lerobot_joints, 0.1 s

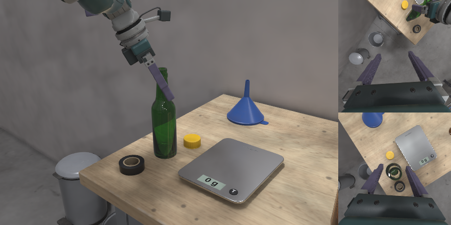R joints -13 38 -32 111 -4 -73 -98, 247 -268 177, 35 -26 -90, -59 -81 0, 65. L joints 65 13 -84 112 66 -91 -128, 237 -29 347, 0 -15 -99, -71 -70 11, 80. Torso joints 928. Camera -292 -763 446, 68 61 -41, 66 -75 -4
{"right_j1.pos": -13.4, "right_j2.pos": 37.7, "right_j3.pos": -32.5, "right_j4.pos": 111.0, "right_j5.pos": -3.7, "right_j6.pos": -73.1, "right_j7.pos": -98.0, "right_grip.pos": 82, "left_j1.pos": 64.5, "left_j2.pos": 12.7, "left_j3.pos": -84.1, "left_j4.pos": 112.4, "left_j5.pos": 65.8, "left_j6.pos": -90.5, "left_j7.pos": -128.5, "left_grip.pos": 100, "t1.pos": 928.2}

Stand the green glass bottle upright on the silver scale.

{"right_j1.pos": -13.3, "right_j2.pos": 37.7, "right_j3.pos": -32.5, "right_j4.pos": 111.0, "right_j5.pos": -3.7, "right_j6.pos": -73.1, "right_j7.pos": -98.0, "right_grip.pos": 32, "left_j1.pos": 64.5, "left_j2.pos": 12.7, "left_j3.pos": -84.1, "left_j4.pos": 112.4, "left_j5.pos": 65.8, "left_j6.pos": -90.5, "left_j7.pos": -128.5, "left_grip.pos": 100, "t1.pos": 928.3}
